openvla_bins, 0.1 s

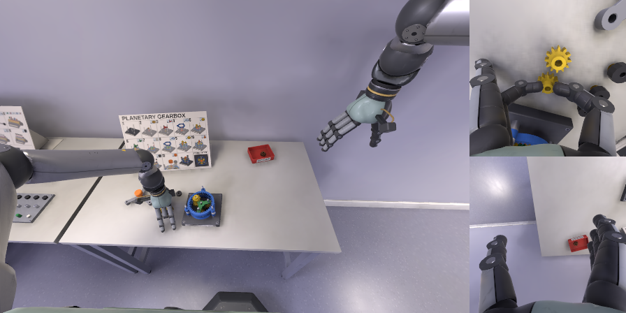R 337 -43 517, 0 69 73, -100 -2 2, 126, tips 0 -75 145, 23 74 147, 0 74 147, -23 74 147. L -295 237 783, 0 70 71, -24 -69 68, 12, tips 0 16 128, 23 -87 141, 0 -14 130, -23 -90 140. Base. Camera 745, 0 -68 -73

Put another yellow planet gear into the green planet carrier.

128 128 128 128 128 128 255 128 128 128 128 128 128 128 128 128 128 128 128 128 128 128 128 128 128 0 128 128 128 128 127 127 128 128 128 128 128 128 128 128 128
